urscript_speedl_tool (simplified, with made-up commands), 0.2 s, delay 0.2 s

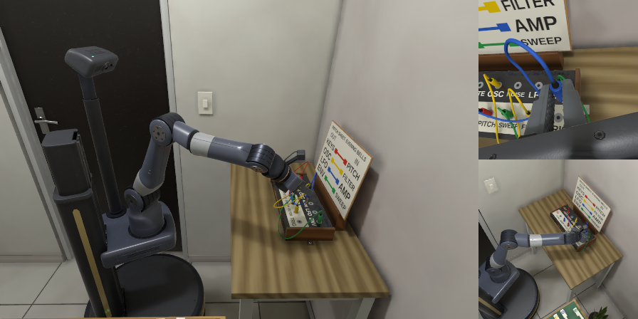R 241 485 728, 75 63 21, 30 -4 -95, 12. Base. Camera 696, 1 46 89, 100 -3 0

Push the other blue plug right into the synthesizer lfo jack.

speedl(in_tool([-0.007, -0.013, 0.021, -0.01, 0.03, 0.02]), a=5)
rq_move(255)
set_base([0.000, 0.000, 0.00])
